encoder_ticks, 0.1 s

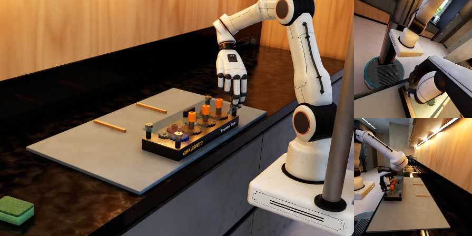R joints 30 23 92 -35 127 153, 438 -200 113, -2 -2 -100, -67 74 0, 17, tips 20 47 176, 34 85 178, 9 86 177, -14 61 79, -31 59 72. Torso joints 526. Base. Camera -362 1471 736, 50 -79 -36, -83 -55 5
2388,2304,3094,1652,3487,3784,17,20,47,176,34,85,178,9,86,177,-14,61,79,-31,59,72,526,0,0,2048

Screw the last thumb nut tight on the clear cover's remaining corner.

2410,2297,3101,1699,3469,3828,18,20,46,176,34,86,178,9,88,177,-14,62,79,-30,59,72,526,0,0,2048
